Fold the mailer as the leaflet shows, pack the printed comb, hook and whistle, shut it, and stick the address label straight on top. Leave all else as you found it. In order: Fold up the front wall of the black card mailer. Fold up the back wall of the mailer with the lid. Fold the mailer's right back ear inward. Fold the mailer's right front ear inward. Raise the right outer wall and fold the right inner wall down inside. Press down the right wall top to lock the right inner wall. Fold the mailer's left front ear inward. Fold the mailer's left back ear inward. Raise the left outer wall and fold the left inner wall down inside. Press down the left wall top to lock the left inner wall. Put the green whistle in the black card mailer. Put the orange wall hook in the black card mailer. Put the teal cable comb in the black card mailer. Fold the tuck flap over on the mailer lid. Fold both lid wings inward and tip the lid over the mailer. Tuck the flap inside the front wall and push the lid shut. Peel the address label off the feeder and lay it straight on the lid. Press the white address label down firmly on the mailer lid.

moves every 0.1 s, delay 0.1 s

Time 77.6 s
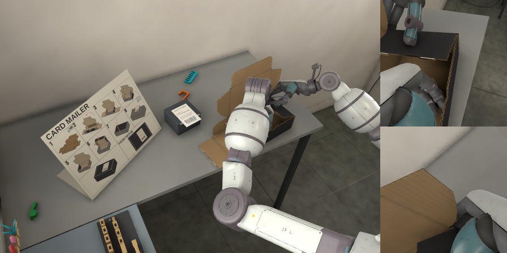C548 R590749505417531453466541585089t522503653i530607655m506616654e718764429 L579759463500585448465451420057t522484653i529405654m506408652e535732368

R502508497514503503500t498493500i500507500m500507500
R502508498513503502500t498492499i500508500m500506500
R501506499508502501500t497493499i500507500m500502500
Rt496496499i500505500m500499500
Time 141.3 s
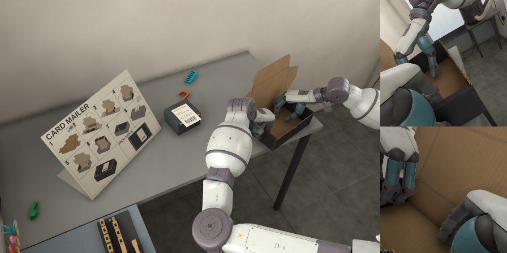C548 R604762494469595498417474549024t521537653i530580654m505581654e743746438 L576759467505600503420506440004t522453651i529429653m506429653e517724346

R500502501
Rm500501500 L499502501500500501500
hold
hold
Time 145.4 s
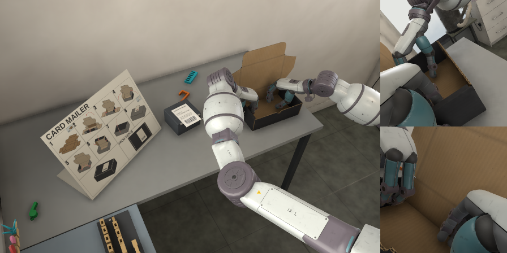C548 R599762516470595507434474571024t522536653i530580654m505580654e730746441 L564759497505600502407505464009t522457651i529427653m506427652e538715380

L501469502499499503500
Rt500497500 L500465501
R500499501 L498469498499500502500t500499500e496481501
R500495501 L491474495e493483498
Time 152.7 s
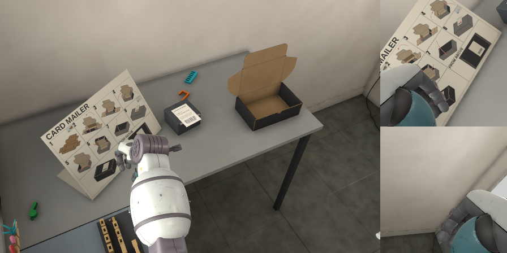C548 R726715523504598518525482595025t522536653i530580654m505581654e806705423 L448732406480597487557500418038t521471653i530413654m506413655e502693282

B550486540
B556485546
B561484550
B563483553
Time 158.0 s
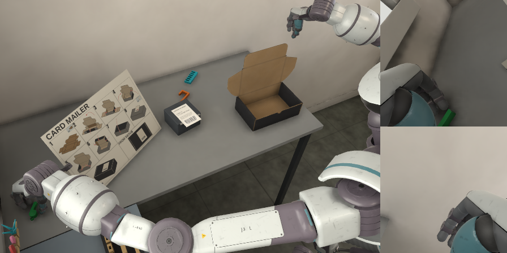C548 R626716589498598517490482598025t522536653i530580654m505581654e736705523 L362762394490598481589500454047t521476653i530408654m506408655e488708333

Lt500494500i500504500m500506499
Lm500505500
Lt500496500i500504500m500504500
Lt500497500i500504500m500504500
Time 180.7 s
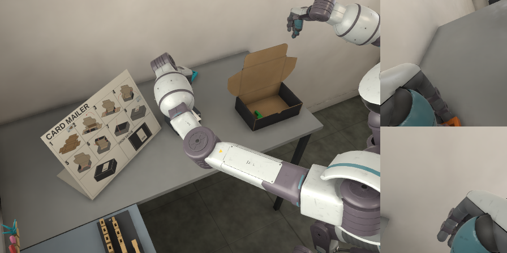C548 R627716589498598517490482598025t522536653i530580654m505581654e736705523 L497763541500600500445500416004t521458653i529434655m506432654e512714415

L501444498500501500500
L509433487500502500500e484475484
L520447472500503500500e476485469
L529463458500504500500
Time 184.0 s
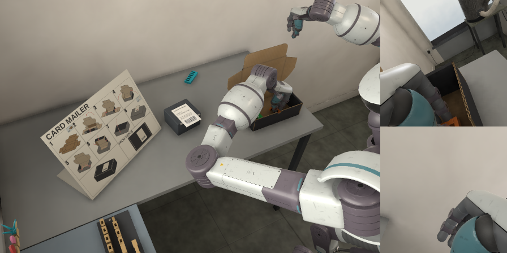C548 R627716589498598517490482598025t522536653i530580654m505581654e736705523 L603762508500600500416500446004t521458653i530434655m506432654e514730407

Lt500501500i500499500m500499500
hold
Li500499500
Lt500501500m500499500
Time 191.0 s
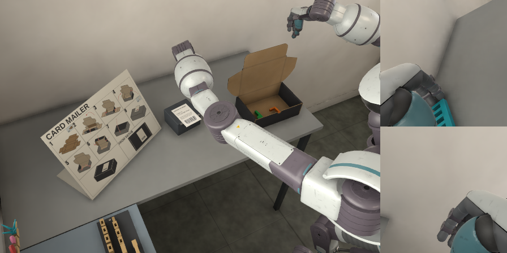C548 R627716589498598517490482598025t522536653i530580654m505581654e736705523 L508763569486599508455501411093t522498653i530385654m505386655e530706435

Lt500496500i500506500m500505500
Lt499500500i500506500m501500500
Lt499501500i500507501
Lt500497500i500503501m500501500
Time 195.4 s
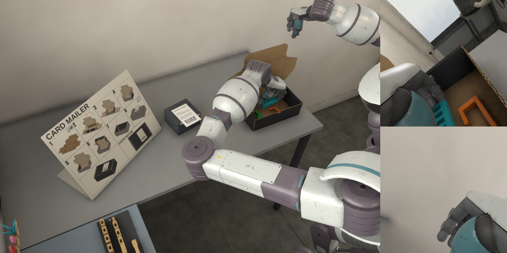C548 R627716589498598517490482598025t522536653i530580654m505581654e736705523 L594761517492599514412500453085t522495654i530390655m506389655e510720408

hold
hold
hold
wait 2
L499500499
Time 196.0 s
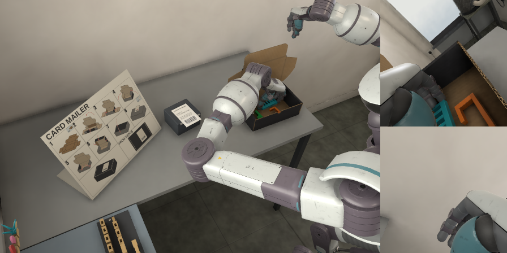C548 R627716589498598517490482598025t522536653i530580654m505581654e736705523 L594762517492599514412500453085t522495654i530390655m506389655e510721408

L499499498
hold
hold
hold
Lt501487500i499510500m500505500
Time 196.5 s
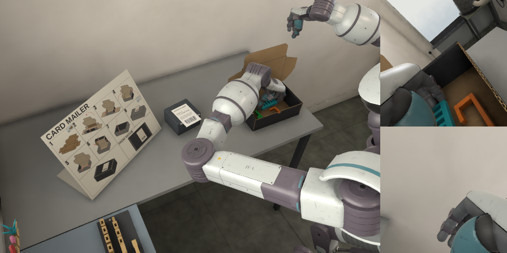C548 R627716589498598517490482598025t522536653i530580654m505581654e736705523 L594762516492599514412500453085t522495654i530390655m506389655e510721408

Lt501489500i500509500m500504500
L500490499t500491500i500507500
L500468498500501500500t500492500i500506500m500503500
L500449495500504500500t500493500i500505500m500502500e494473505
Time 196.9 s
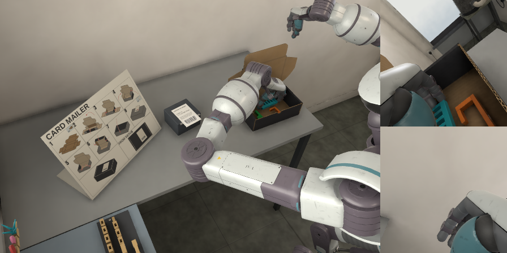C548 R626717589498598517490482598025t522536653i530580654m505581654e736705523 L594757516492599514411500454086t522496653i530390654m506390655e509718408

L499443491499509500500t500494500i500504500m500501500e494468506
L496446484498512501500t500489501i500506501m500503500
L490449478498514501500t501483501i500510501m500505500
L486453472498515501500t501482500i500511500
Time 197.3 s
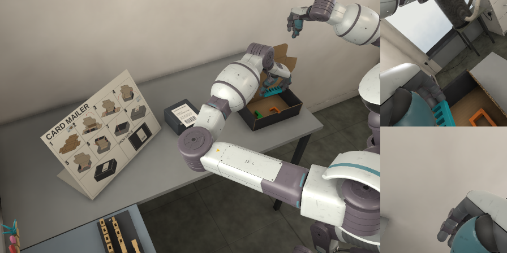C548 R627717589497598517490482598025t522536653i530580654m505581654e736705523 L592733509493599514405498468085t522495654i530390655m506389655e506706409

L483456469498515501500i499512500m500506500e489478488
L486466473498512501500e491481490
L492482486m500506499
L498496496
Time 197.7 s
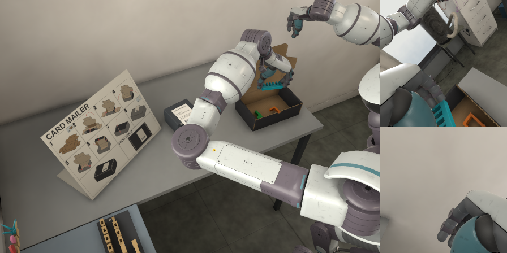C548 R627716589498598517490482598025t522536653i530580654m505581654e736705523 L587719499494599514401497484085t522495653i529390655m506390655e502699405

hold
L500501501
hold
hold
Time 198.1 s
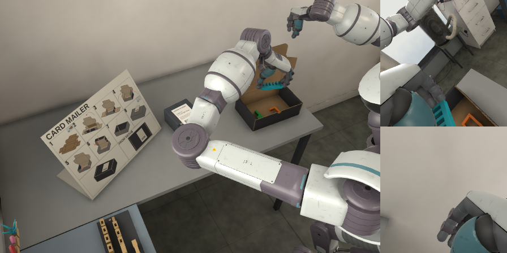C548 R627717589498598517490482598025t522536653i530580654m505581654e736705523 L587720499494599513401496484085t522495653i529390655m506390655e503699405

hold
hold
L507519515501490499500
L515539529502479498500
L518550533502477498500
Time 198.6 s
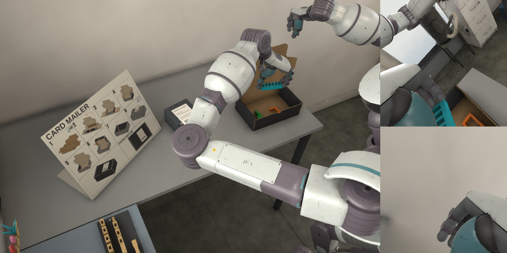C548 R627716589498598518490482598025t522536653i530580654m505581654e736705523 L589725503494599513403497474085t522495653i529390655m506390655e504703406

L515551530502481499500e509522507
L509556523502489499500e509525504
L503557515e508529500
L500546507
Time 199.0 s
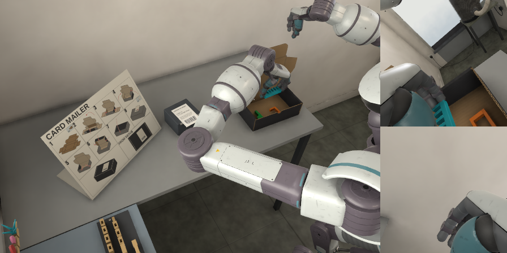C548 R627716589498598517490482598025t522536653i530580654m505581654e736705523 L594747515493599513412499453085t522495653i529390655m506390655e508714409

L500531503
L501522501t499483500i500512500
L501521500t500487500i500509500m500504500
L500513500t500496500i500503500m500501500
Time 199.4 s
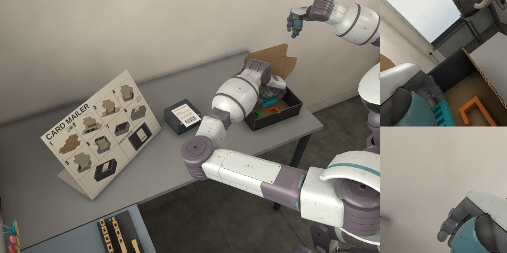C548 R627716589498598517490482598025t522536653i530580654m505581654e736705523 L594760516493599514411500454085t522495653i529390655m506390655e510720408

L499505500t501500500i500499500m500499500
Lt501500500
Lt500501500i500499500m500499500
Li500499500m500499500
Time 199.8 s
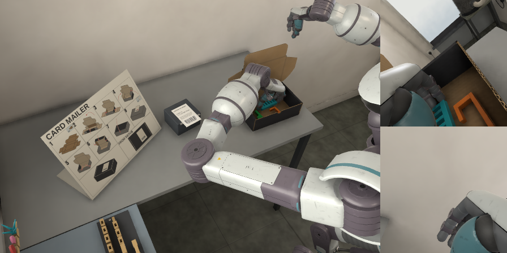C548 R627716589498598517490482598025t522536653i530580654m505581654e736705523 L594763516493599514411500453088t522497653i529388655m506389655e510721407

Lt500503500i500497500m500497500
Lt500505500i500495500m500495500
Lt499504500m500495500
Lm500497500
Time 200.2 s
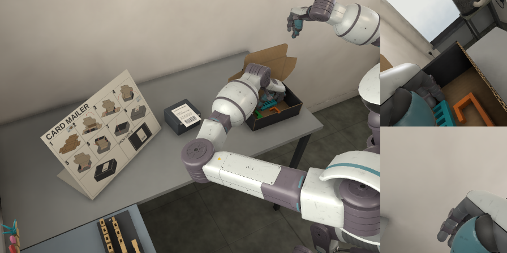C548 R627717589498598517490482598025t522536653i530580654m505581654e736705523 L594763516493599514411500453096t522501653i529384655m506385655e510721407

hold
Lt500499500
hold
hold
L500476499
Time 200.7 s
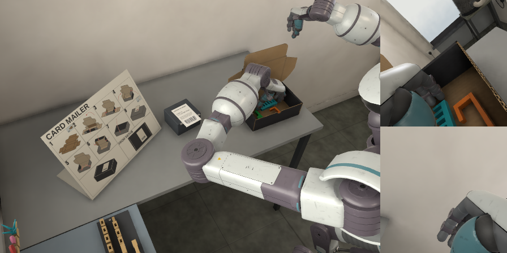C548 R627716589498598517490482598025t522536653i530580654m505581654e736705523 L594763516493599514411500453098t522501653i529383655m506383655e510721407

L500453496500502500500e494473505
L499442492500507501500e493466506
L498445487499511501500t500498500i501502500m500502500e495470505
L493449481498514501500t500494500i501505500m500505500e493474500
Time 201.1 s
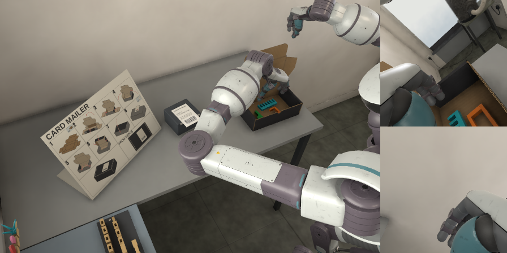C548 R627716589498598517490482598025t522536653i530580654m505581654e736705523 L593741513493599514408499462097t522501653i529383655m506383655e507709409

L488452475498515501500t500491500i500508500m500508500e491476494
L484455470498514501500t500489500i500510500m500510500e489478489
L484459469498513501500t500489500i500511500m500511500
L490475480498509500500t500489500i500511500m500511500
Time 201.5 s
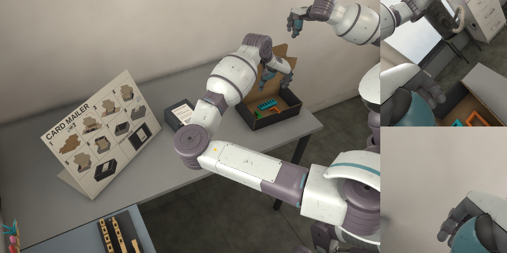C548 R626717589497598517490482598025t522536653i530580654m505581654e737705523 L588724503494599514402497479077t522490653i530393655m506393655e504702406

L496491493t500490500i500511500m500511500
Lt500491500i500511500m500511500
Lt500491500i500511500m500511500
Lt500491500i500505500m500505500
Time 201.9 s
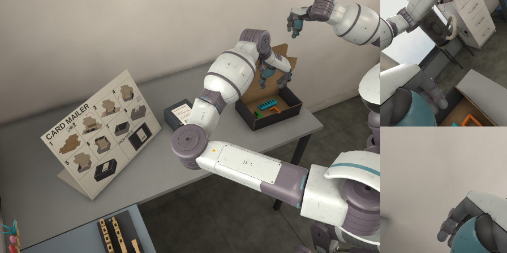C548 R627717589498598517490482598025t522536653i530580654m505581654e736705523 L587720499495599513401497484048t522477653i530409655m506409655e502699405

Lt500492500i500505500m500505500
Lt500501500i500502500m500502500
L500500500t500496499i500507499m500505499
Lt499499500i500502500m500502500
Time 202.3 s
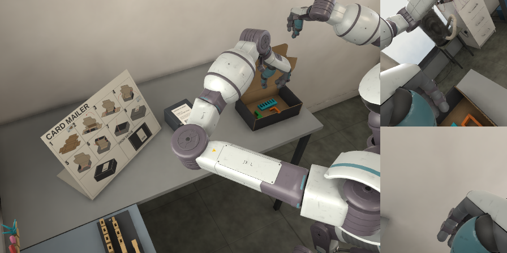C548 R627716589498598517490482598025t522536653i530580654m505581654e736705523 L586720499495599513401497484038t522472653i530414654m506413654e502699405

Lt500497500i500501500m500501500
Lt500492498i500504499m500503499
Lt500501500i500499500m500501500
R500498500 L500497500t500501500m500499500e502502502
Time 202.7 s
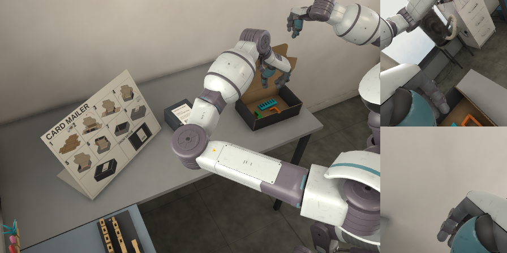C548 R627716589498598517490482598025t522536653i530580654m505581654e736705523 L586720499495599513401497484028t522466652i530418654m506416654e502699405

R500492500e496503500 L500492500500500501500t500503501m500498501e506508504
R500484500e492503500 L500485500e509509506
R500478500e490501500 L500479500e511505506
R500472500501500500500e489497500 L500473500e511498506
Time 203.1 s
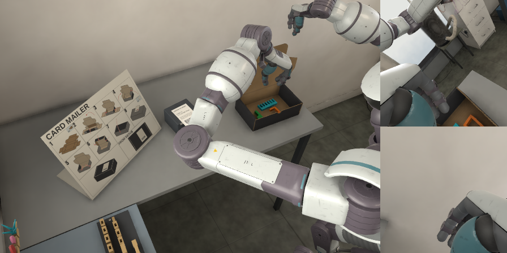C548 R627710589497598517490482598025t522536653i530580654m505581654e734706523 L586713499494599513401496484034t522469653i530415654m506414655e506702407

R500474499e491493499 L501474499e510492504
R499477499e493490499 L500477499e508489502
R500478500500500500500e494488499 L500479500e507487501
R500479500e494489498 L500479501e507487501
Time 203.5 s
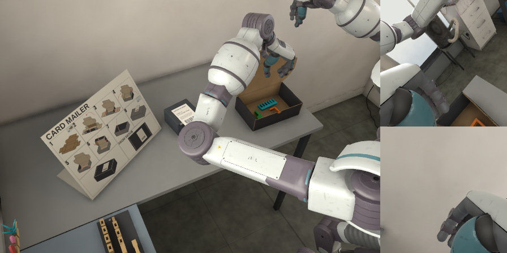C548 R627699589497598518490482598025t522536653i530580654m505581654e730702523 L586702499494599513401496484034t522469653i530415654m506414655e509698408

R500478500e494488498 L500478500500500501500e508486501
R499477500e493487498 L500478500e508485500
R500478500e494487497 L500479500e508484498
R500479500e493488496 L500480500e509485498
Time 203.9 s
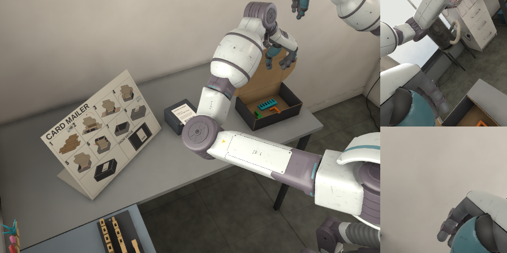C548 R627689589497598518490482598025t522536653i530580654m505581654e728696522 L586693499494599513401496484034t522469653i530415654m506414655e513691408

R499483500e493490495 L500483500e510487497
R499490500e494493493 L500489500500500499500e511491496
R499499500500500499500e493502494 L500498500e509501498
R500504500e494507497 Le506506500
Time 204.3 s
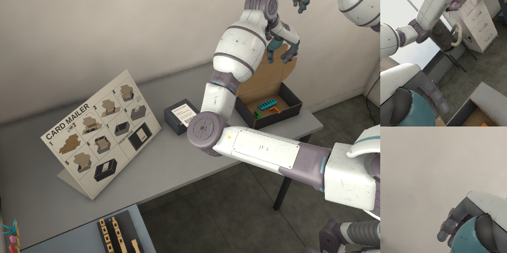C548 R627684589497598518490482598025t522536653i530580654m505581654e725693520 L586688499495599514401497484034t522469653i530415654m506414655e517687406

L500503500499500500500
R500497501500500500500
R500497500
hold
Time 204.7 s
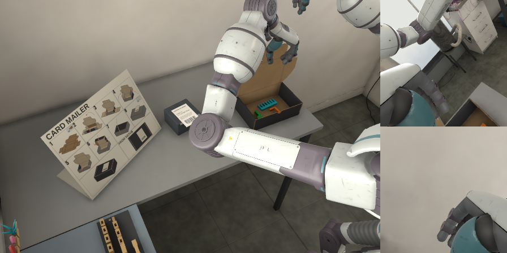C548 R627686589498598517490483598025t522536653i530580654m505581654e724695520 L586689499495599513401497484034t522469653i530415654m506414655e518689407

L500499500 B495502495
B485508483
B473515468
B461521455
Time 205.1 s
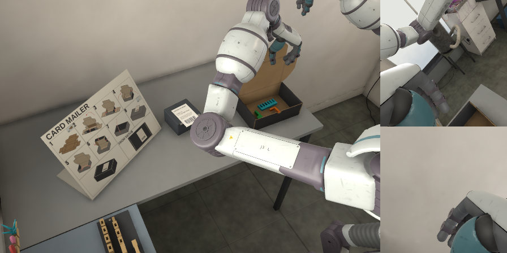C548 R638687586499599517494483598025t522536653i530580654m505581654e733695510 L594690498496599512401497489034t522469653i530415654m506414655e522689407

B452526446
B448530441
B448530440
B451528444
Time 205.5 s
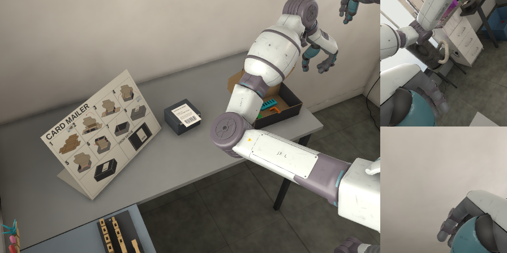C548 R682685560501598518511482598025t522536653i530580654m505581654e762695472 L624688481497599514400496506034t522469653i530415654m506414655e536689406

B458524452
B469518463
B481510477
hold
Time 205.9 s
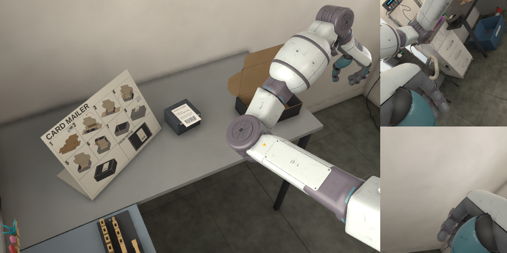C548 R708684539503598518522482596025t522536653i530580654m505581654e778695443 L641688467499599515402496517034t522469653i530415654m506414655e546689404

hold
hold
hold
hold
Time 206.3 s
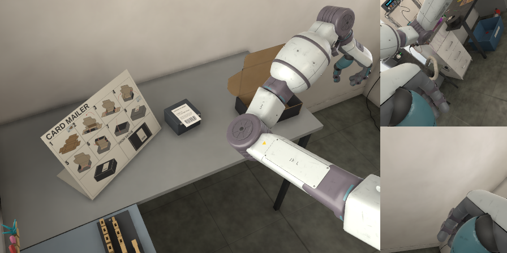C548 R708686542504599517522483596025t522536653i530580654m505581654e777695444 L640689470499599513402497517034t522469653i530415654m506414655e546689404

hold
hold
hold
hold
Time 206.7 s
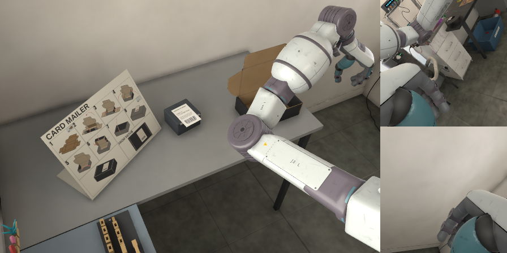C548 R708685540504598517522482596025t522536653i530580654m505581654e778695443 L641688468499599514402497517034t522469653i530415654m506414655e546689404

hold
R487507494503487498500 L480498509503507505500e486476499
R474515489506475496500 L459497519507514509500e481464498
R468519487507470495500t500506499i500497500m501499500 L448495525508516511500e485468498
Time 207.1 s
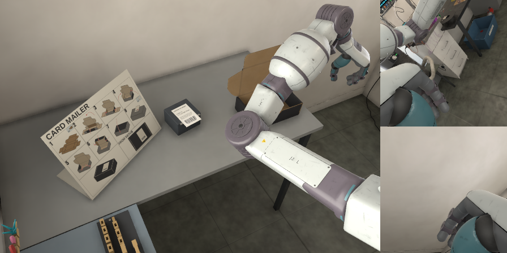C548 R703689539504598522505478597025t522536653i530580654m505581654e781696440 L633688473494598519404489527034t522469653i530415654m506414655e542681403

R467519488507469496500t500501500i500499500 L449498525508517511500e491477499
R467521489506468496500t500503500i500498500m500499500 L449498525508517512500
R468520489506468496500t501508498i500494498m500497499 L449497525508517512500
R469519488507469496500t500499500i499500500m500501500 L450497526507517512500e489470497
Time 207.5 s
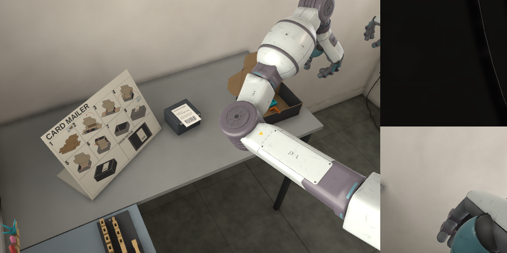C548 R690695535500595531465471589020t522539653i530578654m506580654e786696435 L613687483487594531415473545034t522469653i530415654m506414655e539674403

R469519488507469497500i500501501m500499501 L450497528507517512500e489463498
R469519488507469497500t499495501i500503501m500500501 L455495533506517512500e500465505
R469520489506469496500 L461496539503517512500e511464512
R469519490506468496500 L467496545501518513500e520457518
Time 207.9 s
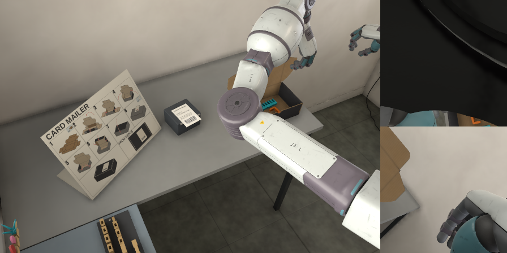C548 R675704530490592539425467557020t521538653i530578654m506579655e789696432 L592684499482588544437455563034t522469653i530415654m506414655e537657404

R470520491506468496500 L469495548501518513500e526453521
R470520490507469496500 L470494549501517512500e533461523
R469518490507469497500 L471494545501516511500e537473524
R468518490506468496500 L482497528501510508500
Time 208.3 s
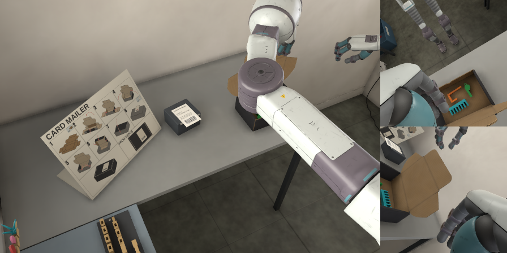C548 R663711527480589541407470521020t521538653i530578654m506579655e786696434 L580682518480585549460447575034t522469653i530415654m506414655e547644411

R467518490506468496500 L493499511
R465521489506469496500
R462524488506470495500 L499501499500500501500
R459530487505475496500
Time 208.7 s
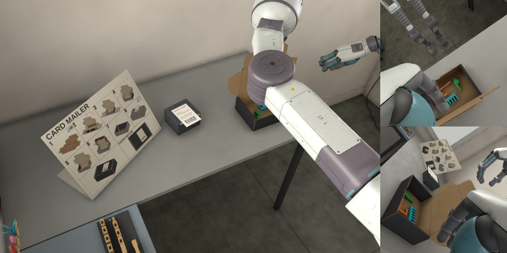C548 R646721522466587537408477469020t521538653i530578654m506579655e770706443 L577682523478584550467445577034t522469653i530415654m506414655e553641415

R456536486504481497500
R455541486502489498500
R459539487
R475525491
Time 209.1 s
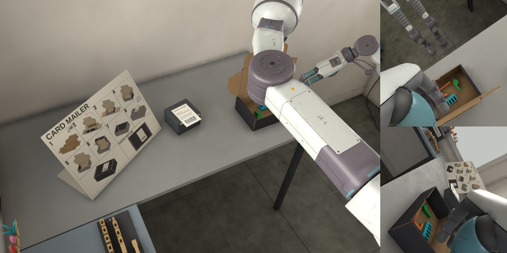C548 R627737516462586534414481452020t521538653i530578654m506579655e754716447 L577682523478584550467445577034t522469653i530415654m506414655e553641415

R491508496
R500499500
hold
hold
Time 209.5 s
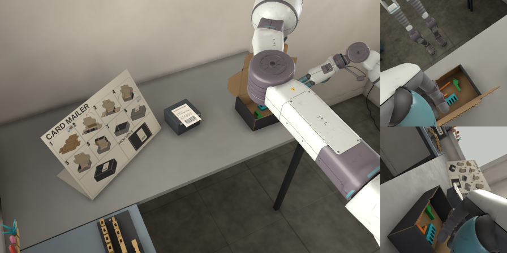C548 R625740515463586534414482452020t521538653i530578654m506579655e753717446 L577682523478584550467445577034t522469653i530415654m506414655e553641415

hold
hold
R500500501 L500500501
hold
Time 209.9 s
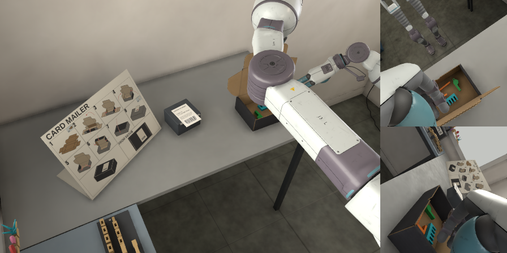C548 R625740516463586534414481452020t521538653i530578654m506579655e753717446 L577682523478584550467445577034t522469653i530415654m506414655e554641415

hold
hold
hold
R499508499 L498511501
R499516498 L497522503
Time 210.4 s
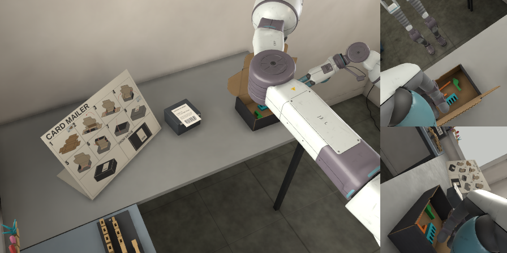C548 R625740516463586534414481452020t521538653i530578654m506579655e752717446 L577682523478584550467445577034t522469653i530415654m506414655e554641415

R499518498 L498529503
R500512500 L500527502
R501509500 L500526500
R501510500 L500524499t500499500i500501500m500502499
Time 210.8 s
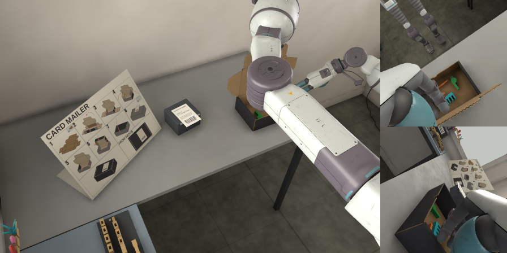C548 R625745515462586534414481452020t521538653i530578654m506579655e752720445 L576694524478584550467445577034t522469653i530415654m506414655e553648415

L500516500500500499500t500495500i500504500m500506499
L500507501m500505500e498500499
Li500504500m500504500
Lt500497500i500504500m500504500
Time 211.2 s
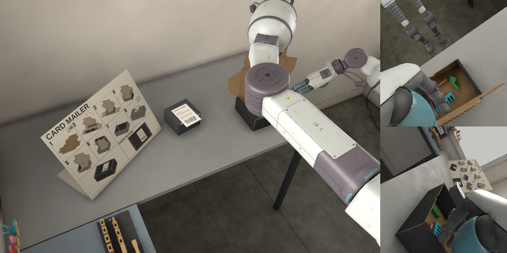C548 R625746515461586534414480452021t521538653i529578654m506579655e752720444 L576699523479584550467445577025t522465653i530418654m506419654e552650415

Ri502499501 Lt500497500i500504500m500505500
Lt500497500i500504500
Lt500497500i500504500m500504500
Lt499497500i500504500m500505500
